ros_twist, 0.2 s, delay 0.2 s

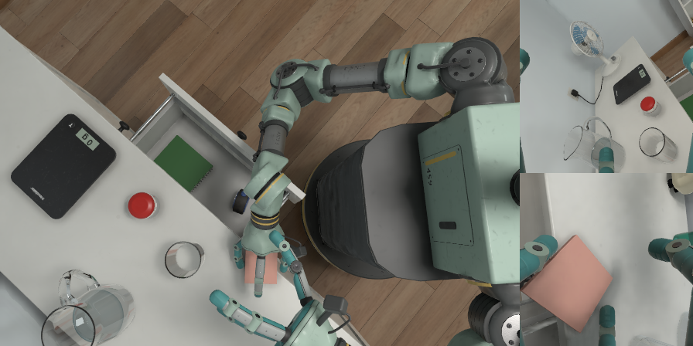R 449 139 277, 12 79 -61, 91 15 38, 94, tips 0 -58 147, 44 26 147, -47 29 147. L 470 105 607, 73 -67 -15, -68 -69 -26, 142, tips 0 82 147, 71 -41 147, -71 -41 147. Camera 430 21 1182, 1 -12 -99, -100 7 -1

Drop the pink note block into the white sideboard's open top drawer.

right_twist: {linear: {x: -0.046, y: -0.070, z: 0.009}, angular: {x: 0.14, y: 0.55, z: -0.40}}
right_gripper: {position: 0.067}
right_thumb: {thumb_x: 0.000, thumb_y: 0.032, thumb_z: -0.001}
right_index: {index_x: -0.018, index_y: -0.011, index_z: 0.000}
right_middle: {middle_x: 0.025, middle_y: -0.015, middle_z: 0.000}
left_twist: {linear: {x: 0.000, y: 0.000, z: 0.000}, angular: {x: 0.00, y: 0.00, z: 0.00}}
left_gripper: {position: 0.142}
left_thumb: {thumb_x: 0.000, thumb_y: 0.000, thumb_z: 0.000}
left_index: {index_x: 0.000, index_y: 0.000, index_z: 0.000}
left_middle: {middle_x: 0.000, middle_y: 0.000, middle_z: 0.000}
